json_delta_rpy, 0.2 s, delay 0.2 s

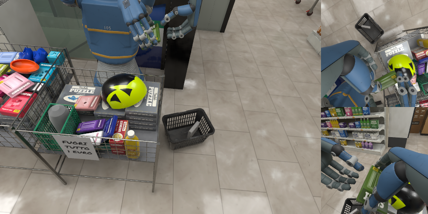R 621 397 1112, -11 57 -81, 99 14 -3, 154, tips 28 -16 197, 37 167 199, 7 166 199, -22 165 194. L 618 482 1142, 10 -85 -52, 12 -51 85, 52, tips 27 -36 198, 37 -113 200, 7 -114 199, -22 -115 193. Camera 1582 468 1644, -64 1 -77, -6 100 6

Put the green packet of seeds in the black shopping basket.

{"right": {"grip": 0.92}, "left": {"position": {"x": 2.0, "y": -17.2, "z": -10.5}, "grip": 0.25, "thumb": {"thumb_x": 0.1, "thumb_y": -1.1, "thumb_z": 0.0}, "index": {"index_x": 0.0, "index_y": 3.8, "index_z": 0.0}, "middle": {"middle_x": 0.0, "middle_y": 1.9, "middle_z": 0.0}, "ring": {"ring_x": 0.0, "ring_y": 1.9, "ring_z": 0.0}}}
